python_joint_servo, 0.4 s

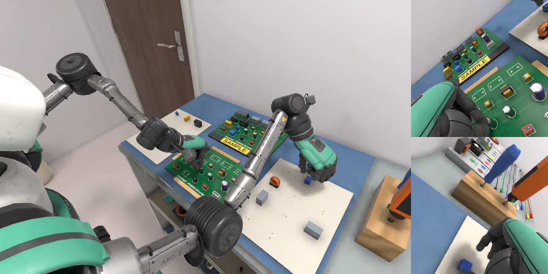R joints 75 9 -9 60 -27 -115 75, 665 -351 67, -1 1 -100, -1 -100 -1, 21, tips 15 21 124, 15 71 125, 7 44 74, -10 40 66, -21 39 59. L joints 123 15 -105 111 64 -79 102, 488 -67 61, 1 -1 -100, -100 -1 -1, 0, tips 14 -37 125, 18 -48 125, 6 -43 74, -10 -40 66, -21 -39 60. Torso joints 135. Base. Camera 216 -425 551, 51 57 -64, 69 -72 -10
right.servo_j([1.306, 0.156, -0.163, 1.047, -0.468, -2.010, 1.317])
right.gripper.move(0.021)
right.move_thumb(0.015, 0.021, 0.124)
right.move_index(0.015, 0.071, 0.125)
right.move_middle(0.007, 0.044, 0.074)
right.move_ring(-0.010, 0.040, 0.066)
right.move_little(-0.021, 0.039, 0.059)
left.servo_j([2.138, 0.261, -1.826, 1.939, 1.110, -1.386, 1.777])
left.gripper.move(0.000)
left.move_thumb(0.014, -0.037, 0.125)
left.move_index(0.018, -0.048, 0.125)
left.move_middle(0.006, -0.043, 0.074)
left.move_ring(-0.010, -0.040, 0.066)
left.move_little(-0.021, -0.039, 0.060)
torso.move(0.135)
base.move(0.000, 0.000, 0.000)

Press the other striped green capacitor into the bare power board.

right.servo_j([1.310, 0.155, -0.163, 1.039, -0.468, -2.007, 1.318])
right.move_thumb(0.015, 0.022, 0.124)
right.move_ring(-0.010, 0.040, 0.065)
left.servo_j([2.126, 0.264, -1.841, 1.942, 1.101, -1.380, 1.779])
left.move_thumb(0.015, -0.041, 0.124)
left.move_index(0.017, -0.054, 0.125)
left.move_middle(0.006, -0.044, 0.073)
left.move_ring(-0.010, -0.041, 0.065)
left.move_little(-0.021, -0.039, 0.059)
